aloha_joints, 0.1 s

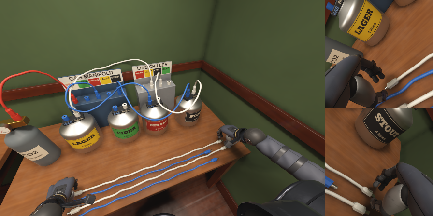R joints -30 58 13 112 39 -45 14, 420 -471 70, 6 -15 -99, 100 6 5, 23, tips 15 28 124, 24 66 126, 7 65 125, -10 40 66, -21 39 60. L joints -9 61 -34 136 -4 -77 64, 361 308 69, 5 24 -97, -99 -10 -8, 23, tips 14 -28 124, 24 -66 125, 6 -66 125, -10 -40 66, -21 -39 59. Torso joints 706. Base. Camera 130 -22 683, 71 -20 -68, -27 -96 0
[-0.163, 1.068, -0.592, 2.368, -0.073, -1.344, 1.110, 0.24, 0.014, -0.028, 0.124, 0.024, -0.066, 0.125, 0.006, -0.066, 0.125, -0.010, -0.040, 0.066, -0.021, -0.039, 0.059, -0.523, 1.016, 0.231, 1.947, 0.685, -0.782, 0.242, 0.24, 0.015, 0.028, 0.124, 0.024, 0.066, 0.126, 0.007, 0.065, 0.125, -0.010, 0.040, 0.066, -0.021, 0.039, 0.060, 0.706, 0.000, 0.000, 0.000]

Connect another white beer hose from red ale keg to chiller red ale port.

[-0.132, 1.065, -0.617, 2.339, -0.066, -1.321, 1.104, 0.24, 0.014, -0.028, 0.124, 0.024, -0.066, 0.125, 0.006, -0.066, 0.125, -0.010, -0.040, 0.066, -0.022, -0.039, 0.059, -0.475, 1.014, 0.186, 1.919, 0.678, -0.779, 0.241, 0.24, 0.015, 0.028, 0.124, 0.023, 0.066, 0.125, 0.007, 0.065, 0.125, -0.010, 0.040, 0.066, -0.021, 0.039, 0.060, 0.705, 0.000, 0.000, 0.000]
